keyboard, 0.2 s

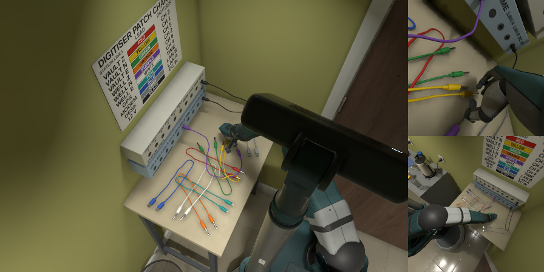R 68 1133 764, 13 99 10, -57 0 82, 18, tips 17 23 107, 17 70 108, 7 43 75. Base. Camera 2004, -3 82 57, 100 4 0

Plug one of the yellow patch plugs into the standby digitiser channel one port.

> a2 f11
